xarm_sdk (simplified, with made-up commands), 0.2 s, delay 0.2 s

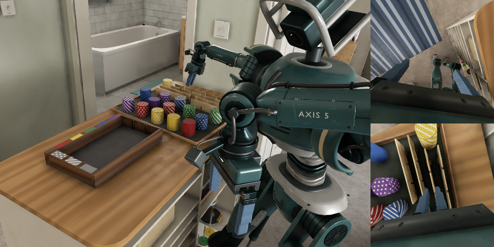R 83 -785 95, 18 -24 -96, -80 -59 0, 16. L 370 259 252, 0 0 -100, 0 -100 0, 110. Base. Camera 609 661 659, -30 -84 -46, -95 31 6
right.set_servo_cartesian([83.2, -785.3, 95.3, -179.8, -17.1, -53.7])
right.set_gripper_position(122)
left.set_servo_cartesian([370.3, 259.1, 251.9, -180.0, -0.1, 0.1])
left.set_gripper_position(850)
base.move(0.0, 0.0, 0.0)

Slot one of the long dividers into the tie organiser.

right.set_servo_cartesian([82.2, -785.4, 86.1, -179.9, -17.2, -53.5])
left.set_servo_cartesian([370.2, 259.2, 252.0, -180.0, 0.0, 0.1])
base.move(0.0, 0.1, 0.0)
